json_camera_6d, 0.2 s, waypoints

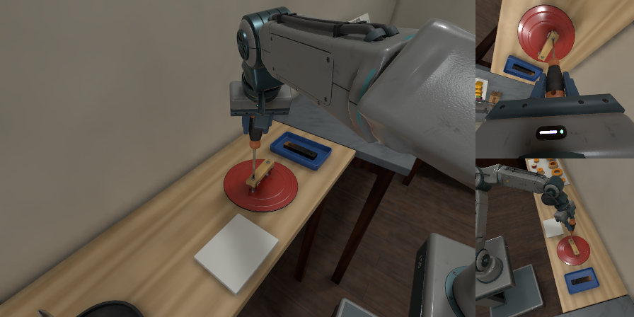R 40 -69 554, -1 45 89, -100 2 -2, 33. Base. Camera 507, -2 -78 -63
{"arm": {"position": [0.040, -0.069, 0.554], "rotation": [0.032, 0.891, -0.452, -0.999, 0.024, -0.022], "gripper": 0.033}, "base": [0.000, 0.000, 0.000]}

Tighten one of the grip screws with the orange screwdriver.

{"arm": {"position": [0.036, -0.067, 0.555], "rotation": [-0.408, 0.834, -0.371, -0.890, -0.272, 0.367], "gripper": 0.000}, "base": [0.000, 0.000, 0.001]}
